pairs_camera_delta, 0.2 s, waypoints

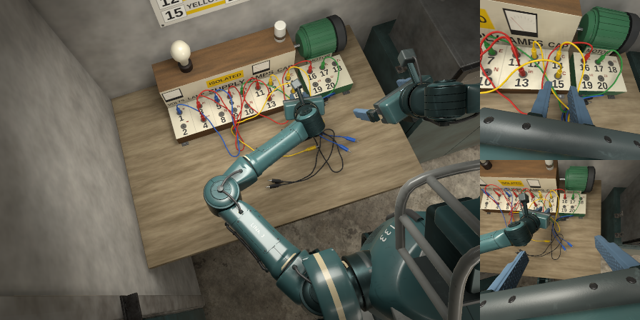R 317 -138 864, -17 -17 97, 83 -55 5, 110. L 180 -194 1185, -2 -46 89, 99 -14 -5, 28. Base. Camera 2051, -8 -33 -94

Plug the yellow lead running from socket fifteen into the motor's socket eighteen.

R: position x=+0 y=+0 z=+0 rotation rx=+0.1 ry=+0.1 rz=+0.0 | L: position x=+4 y=+27 z=-38 rotation rx=-4.8 ry=+6.1 rz=-6.0 | base forward=+0 left=+0 turn_left=+0.0
